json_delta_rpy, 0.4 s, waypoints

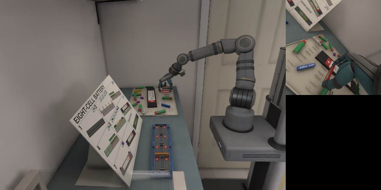R 432 -195 948, 0 -1 -100, 100 1 0, 33, tips 13 7 104, 13 69 105, 5 37 53. Base. Camera 461 853 1389, 9 -91 -41, -100 -8 -6

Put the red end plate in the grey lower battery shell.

{"arm": {"position": {"x": 18.8, "y": 170.3, "z": -1.0}, "rotation": {"roll": -0.1, "pitch": -0.1, "yaw": -0.1}, "grip": 0.23, "thumb": {"thumb_x": 0.2, "thumb_y": 12.3, "thumb_z": -0.8}, "index": {"index_x": 0.8, "index_y": -12.7, "index_z": -1.8}, "middle": {"middle_x": 0.0, "middle_y": -0.4, "middle_z": 0.2}}}
